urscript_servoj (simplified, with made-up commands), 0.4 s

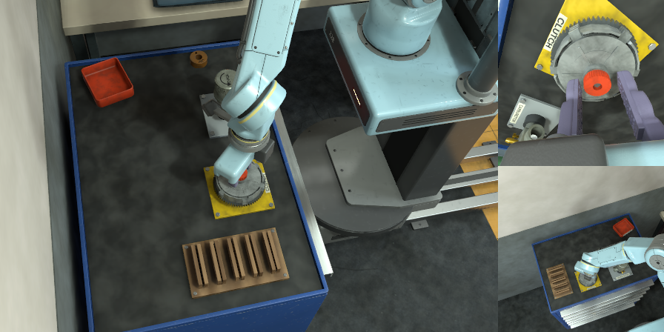R joints -15 43 30 104 -43 47 -86, 477 296 65, 0 1 -100, 70 71 1, 34. Torso joints 540. Camera 653 800 935, -18 -49 -85, -97 23 7
servoj([-0.2563, 0.7515, 0.5170, 1.8213, -0.7550, 0.8180, -1.5000])
rq_move(133)
set_torso([0.540])

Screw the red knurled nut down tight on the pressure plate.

servoj([-0.1274, 0.8197, 0.6927, 1.7903, -0.9461, 0.9216, -2.2971])
